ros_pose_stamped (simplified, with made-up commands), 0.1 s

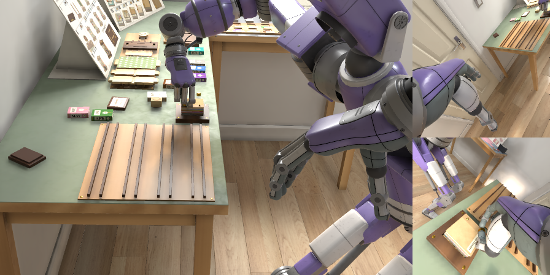R 296 -488 37, 0 0 -100, 9 100 0, 1, tips 17 35 107, 20 58 109, 7 44 70, -10 42 62. L 420 340 323, 0 -1 -100, -67 75 0, 96, tips 15 12 123, 21 -106 124, 4 -106 125, -13 -107 122. Base. Camera 759 738 676, -35 -80 -49, -93 38 4
right_pose: {position: {x: 0.2960, y: -0.4880, z: 0.0365}, orientation: {x: 0.045, y: 0.999, z: 0.002, w: 0.000}}
right_gripper: {position: 0.0010}
right_thumb: {thumb_x: 0.0167, thumb_y: 0.0351, thumb_z: 0.1065}
right_index: {index_x: 0.0204, index_y: 0.0578, index_z: 0.1089}
right_middle: {middle_x: 0.0066, middle_y: 0.0444, middle_z: 0.0698}
right_ring: {ring_x: -0.0100, ring_y: 0.0418, ring_z: 0.0617}
left_pose: {position: {x: 0.4203, y: 0.3404, z: 0.3225}, orientation: {x: 0.357, y: -0.934, z: 0.003, w: 0.004}}
left_gripper: {position: 0.0960}
left_thumb: {thumb_x: 0.0151, thumb_y: 0.0120, thumb_z: 0.1231}
left_index: {index_x: 0.0211, index_y: -0.1057, index_z: 0.1242}
left_middle: {middle_x: 0.0040, middle_y: -0.1062, middle_z: 0.1253}
left_ring: {ring_x: -0.0125, ring_y: -0.1069, ring_z: 0.1215}
base: {forward: 0.0000, left: 0.0000, turn_left: 0.000}

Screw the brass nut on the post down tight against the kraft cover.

right_pose: {position: {x: 0.2967, y: -0.4888, z: 0.0356}, orientation: {x: 0.045, y: 0.999, z: 0.002, w: 0.000}}
right_gripper: {position: 0.0000}
right_thumb: {thumb_x: 0.0200, thumb_y: 0.0415, thumb_z: 0.1026}
right_index: {index_x: 0.0194, index_y: 0.0498, index_z: 0.1049}
right_middle: {middle_x: 0.0066, middle_y: 0.0444, middle_z: 0.0690}
right_ring: {ring_x: -0.0099, ring_y: 0.0418, ring_z: 0.0610}
left_pose: {position: {x: 0.4206, y: 0.3401, z: 0.3225}, orientation: {x: 0.357, y: -0.934, z: 0.003, w: 0.004}}
base: {forward: 0.0001, left: 0.0000, turn_left: 0.000}
